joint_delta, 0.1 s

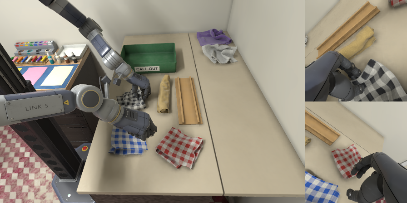R joints 65 75 -114 96 45 -38 53, 511 -251 127, -1 10 -99, 100 6 -1, 32, tips 15 23 125, 24 70 126, 6 70 125, -10 41 66, -22 40 59. L joints 27 34 -89 80 3 -66 66, 483 39 16, -5 1 -100, -100 -2 5, 8, tips 15 -30 125, 24 -53 126, 6 -54 126, -10 -40 66, -22 -39 60. Torso joints 808. Base. Camera 602 -631 641, -8 71 -70, 100 4 -7

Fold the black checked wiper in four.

R499500500499501500500499t500499499i500500500m500501500r500500500l500500500 L499500500496498503501492t500498499i499506498m500506499r500500500l500500499
